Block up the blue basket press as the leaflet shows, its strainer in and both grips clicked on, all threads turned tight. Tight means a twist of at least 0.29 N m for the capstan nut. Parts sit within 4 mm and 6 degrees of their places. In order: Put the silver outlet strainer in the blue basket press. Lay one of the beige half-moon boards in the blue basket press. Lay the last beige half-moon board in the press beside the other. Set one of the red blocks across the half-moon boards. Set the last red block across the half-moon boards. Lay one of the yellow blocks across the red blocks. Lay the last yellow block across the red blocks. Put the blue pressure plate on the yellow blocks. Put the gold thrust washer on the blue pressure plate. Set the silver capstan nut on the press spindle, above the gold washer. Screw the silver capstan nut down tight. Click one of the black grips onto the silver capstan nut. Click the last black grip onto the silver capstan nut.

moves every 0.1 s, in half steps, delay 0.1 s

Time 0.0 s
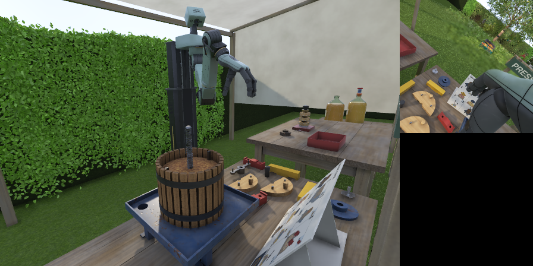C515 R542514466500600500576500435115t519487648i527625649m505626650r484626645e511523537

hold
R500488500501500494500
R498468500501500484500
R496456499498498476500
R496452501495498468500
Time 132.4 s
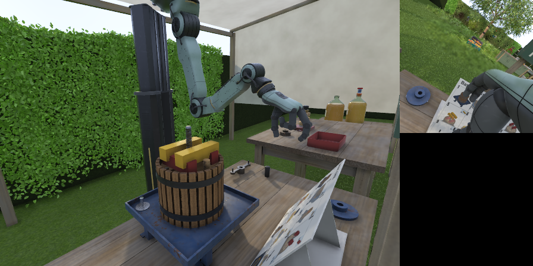C515 R582550419510600497563492423074t520510649i531603650m508602650r487549579e502534500

R594538506509524492500
R592542503509526492500
R591544499509526492500
R588550493509526490500
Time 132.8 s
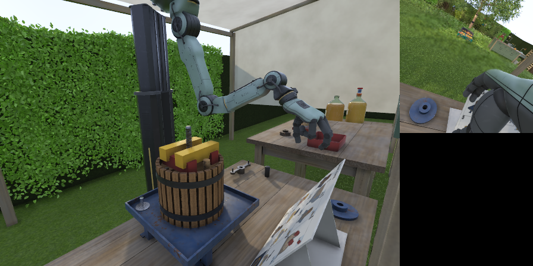C515 R600558421514599502549495413074t520510649i531603650m508602650r487549579e512531497

R585554488507526491500
R576558481507522491500
R565560477507518493500
R545556476505514493500
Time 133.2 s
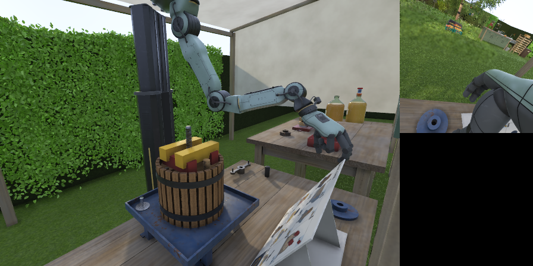C515 R621571418520598506531499405074t520510649i531603650m508602650r487549579e524525492

R527544479501510496500
R508524488500506498500
R501506494
hold
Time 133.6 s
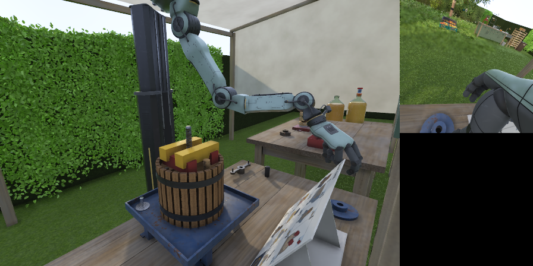C515 R627579415523597506525500403074t520509649i531603650m508602650r487549579e531521488

R498500498
hold
hold
R500504500
R500516500e500514500
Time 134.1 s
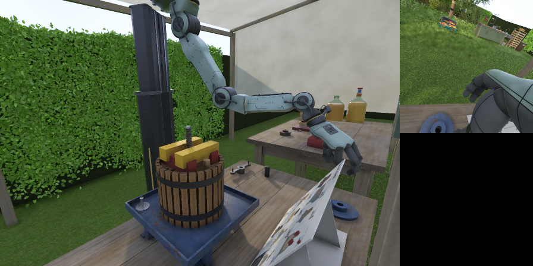C515 R626579415523597506525500403074t520510649i531603650m508602650r487549579e530521488

R500530500e500532500
R500544500e498542500
R500552500e500542500
R500550500e500540500
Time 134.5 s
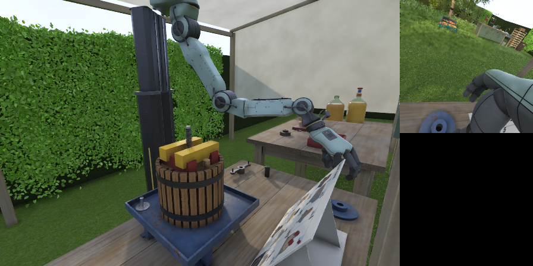C515 R626585415523597506525500403074t520510649i531603650m508602650r487549579e530527488

R500540500e500540500
R500538500e500540500
R500538500e500540500
R500538500e500540500
